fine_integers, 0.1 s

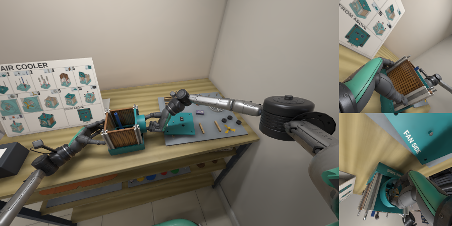R 517 1 90, 0 100 -2, -25 -2 -97, 14, tips 15 26 124, 15 66 126, 7 45 62, -10 43 56, -22 42 51. L 519 163 85, -1 -100 0, -100 1 0, 96, tips 15 13 122, 21 -107 124, 4 -108 124, -13 -108 121, -28 -105 102. Base. Head -14 41. Camera 108 -20 551, 69 -18 -70, -23 -97 1
51714,60,9031,-15779,2058,1992,1413,1545,2637,12439,1509,6602,12558,677,4498,6161,-994,4324,5565,-2229,4218,5076,51914,16272,8453,11966,-12162,11998,9600,1530,1313,12245,2082,-10747,12354,403,-10785,12436,-1250,-10807,12083,-2781,-10539,10156,0,0,0,-2365,7192

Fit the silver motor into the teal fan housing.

51738,-105,9101,-15781,2076,1999,1489,1544,2591,12441,1510,6585,12554,628,4504,6181,-1009,4298,5621,-2196,4229,5092,51901,16276,8446,11967,-12162,11997,9600,1535,1327,12240,2074,-10746,12369,401,-10827,12457,-1256,-10808,12139,-2781,-10544,10173,8,2,0,-2348,7188
